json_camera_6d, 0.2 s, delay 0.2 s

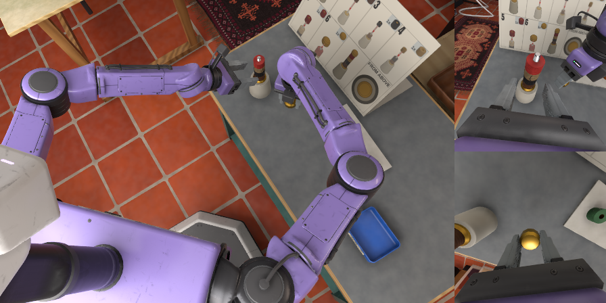R 195 -156 1071, 11 29 95, 91 35 -21, 40. L 61 -231 1036, 77 -22 60, 48 82 -31, 54. Base. Camera 1070, -11 -29 -95
{"right": {"position": [0.195, -0.156, 1.071], "rotation": [0.391, -0.891, 0.233, 0.914, 0.346, -0.209], "gripper": 0.040}, "left": {"position": [0.061, -0.231, 1.036], "rotation": [0.426, -0.529, -0.734, 0.482, 0.819, -0.310], "gripper": 0.054}, "base": [0.000, 0.000, 0.000]}

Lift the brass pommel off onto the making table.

{"right": {"position": [0.204, -0.136, 1.116], "rotation": [0.336, -0.913, 0.232, 0.935, 0.295, -0.198], "gripper": 0.029}, "left": {"position": [0.062, -0.251, 0.966], "rotation": [0.486, -0.641, -0.594, 0.618, 0.732, -0.286], "gripper": 0.054}, "base": [0.000, 0.000, 0.000]}
